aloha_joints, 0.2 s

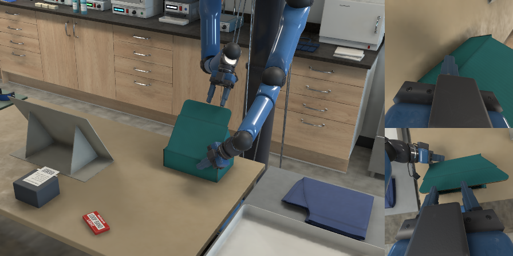R joints -48 2 122 -24 -96 34, 435 44 279, 59 5 -81, 9 -100 0, 52. L joints 4 32 34 50 -70 -50, 609 90 70, 12 -71 -69, -49 -65 58, 0. Torso joints 807. Base. Camera 1919 873 1007, -75 -48 -45, -55 84 3
[0.067, 0.566, 0.599, 0.868, -1.226, -0.876, 0.00, -0.839, 0.043, 2.134, -0.418, -1.679, 0.594, 0.55, 0.807, 0.000, 0.000, 0.000]

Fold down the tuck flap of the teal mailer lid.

[0.066, 0.566, 0.598, 0.868, -1.224, -0.876, 0.00, -0.842, 0.027, 2.119, -0.418, -1.652, 0.609, 0.55, 0.806, 0.000, 0.000, 0.000]
